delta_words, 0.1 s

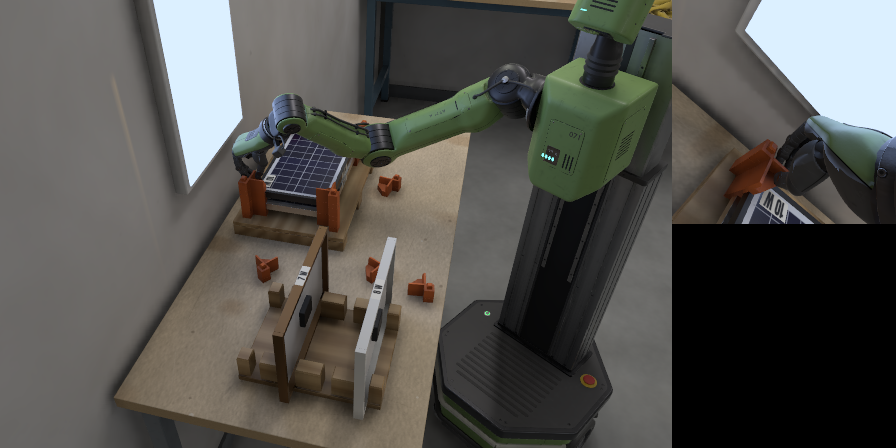R -203 826 1184, 2 98 20, -97 -3 24, 4, tips 15 36 124, 24 55 125, 6 55 125, -10 44 55. Base. Camera 972, 0 64 77, 100 0 0

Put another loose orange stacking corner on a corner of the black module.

R up 6 open 4t500498500i500503500m500503500r500500500 B500500500
